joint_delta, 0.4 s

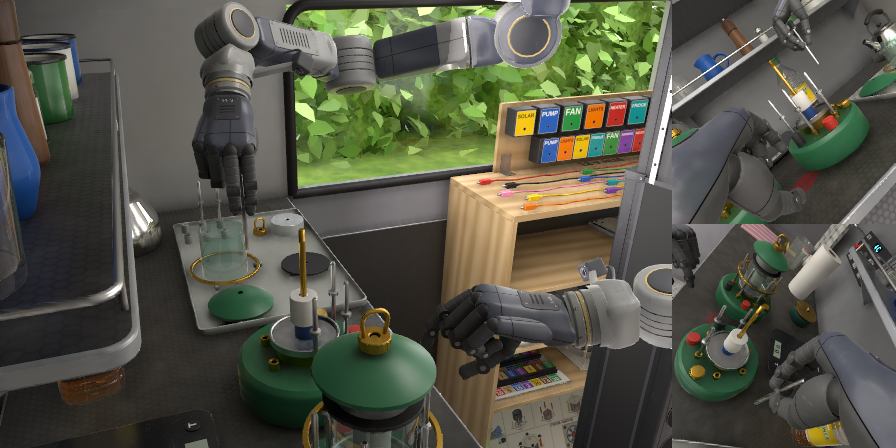R joints 38 80 -69 63 100 -74 -46, 606 -164 221, 3 7 -100, 41 91 7, 4, tips 15 36 124, 24 55 126, 6 55 125, -10 43 56, -22 41 51. L joints 85 49 -127 111 -40 -10 80, 459 88 88, 52 -37 -77, -63 44 -64, 29, tips 15 -16 124, 15 -77 125, 6 -44 74, -10 -40 66, -21 -39 59. Torso joints 643. Base. Camera 858 524 503, -45 -80 -40, -87 50 0

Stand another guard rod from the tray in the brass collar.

R324490500343523499368496t501513495i499493498m500494497r500499500l501499500 L501499500500499501500499t500500500i500500500m500500500r500500500l500500500 B500500500
